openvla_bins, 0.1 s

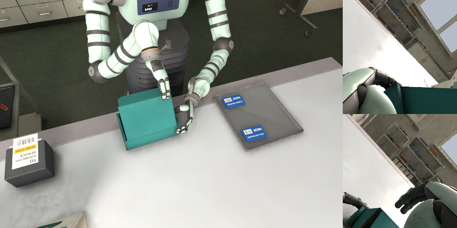R -29 -74 782, 5 76 65, 35 60 -72, 38, tips 13 17 104, 18 67 105, 3 68 105. L 5 24 852, -88 35 -32, -45 -84 31, 71, tips 12 3 105, 18 -81 105, 3 -81 105. Base. Camera 1541, 3 -59 -81

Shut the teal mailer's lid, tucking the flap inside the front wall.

128 132 130 138 125 130 154 128 128 128 128 128 128 128 128 128 128 128 128 128 128 128 221 128 128 128 128 128 128 128 128 128 128 128 128
